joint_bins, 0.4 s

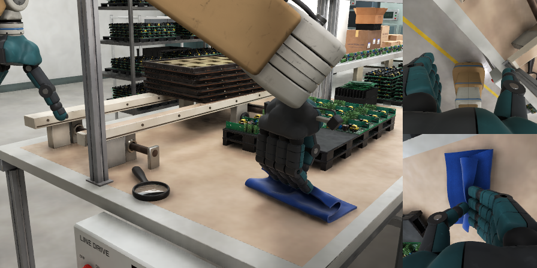R joints 11 55 71 -131 83 45, 447 -652 54, 7 -10 -99, -54 84 -12, 0, tips 0 -15 180, 43 7 184, 14 7 184, -14 7 184, -43 7 184. L joints 58 -12 53 1 -107 115, 616 -25 164, 0 0 -100, 0 -100 0, 156, tips 0 97 180, 43 -93 183, 14 -93 183, -14 -93 183, -43 -93 183. Torso joints 569. Camera -395 -387 395, 96 -7 -28, -7 -100 0

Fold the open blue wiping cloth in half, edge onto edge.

133 127 121 127 128 124 7 128 107 137 128 144 132 128 144 132 128 144 132 128 145 132 128 128 128 128 128 128 255 128 128 128 128 128 128 128 128 128 128 128 128 128 128 128 128
